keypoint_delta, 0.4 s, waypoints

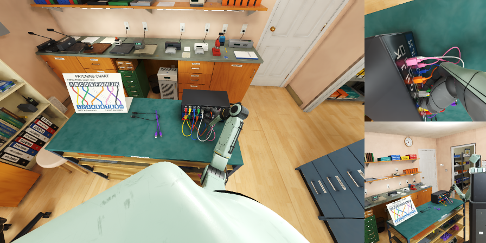R 150 611 565, -63 18 76, -2 97 -24, 9, tips 19 36 149, 21 77 150, 8 52 90, -13 48 79. Base. Head 59 52. Camera 1606, 0 79 62, 100 0 0

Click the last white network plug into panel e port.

R515496483499496502499504500t500499500i499500500m500500500r500500499 B500500500 E500500
